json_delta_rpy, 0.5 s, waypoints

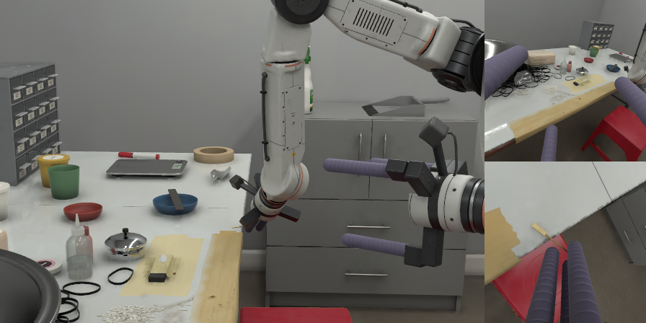R 374 -585 5, -7 -74 -67, -6 -67 74, 14. L 574 107 298, 42 -90 -7, -84 -42 34, 116. Camera 1077 820 544, -42 -88 -24, -90 43 0

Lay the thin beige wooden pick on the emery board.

{"right": {"position": {"x": 0.4, "y": -7.9, "z": -7.4}}, "left": {"position": {"x": 0.0, "y": 0.1, "z": -0.1}}}
